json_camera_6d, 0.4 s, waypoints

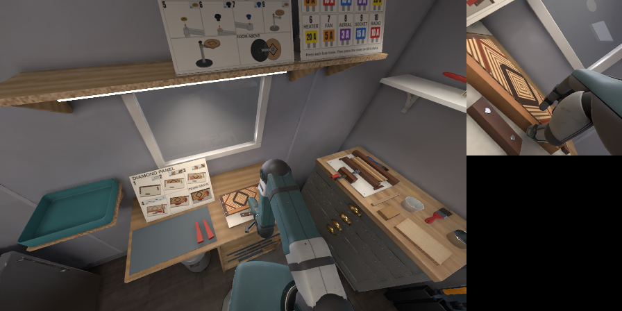R 110 300 961, 2 26 97, -26 -93 25, 17, tips 15 25 125, 16 69 125, 6 44 74. Base. Camera 942, 0 -71 -70
{"arm": {"position": [0.110, 0.300, 0.961], "rotation": [-0.966, 0.255, -0.052, -0.260, -0.932, 0.252], "gripper": 0.017, "thumb": [0.015, 0.025, 0.125], "index": [0.016, 0.069, 0.125], "middle": [0.006, 0.044, 0.074]}, "base": [0.000, 0.000, 0.000]}

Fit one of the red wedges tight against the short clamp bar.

{"arm": {"position": [0.084, 0.292, 0.926], "rotation": [-0.921, 0.384, -0.072, -0.388, -0.880, 0.274], "gripper": 0.017, "thumb": [0.015, 0.025, 0.125], "index": [0.016, 0.069, 0.125], "middle": [0.006, 0.044, 0.074]}, "base": [0.000, 0.000, 0.000]}
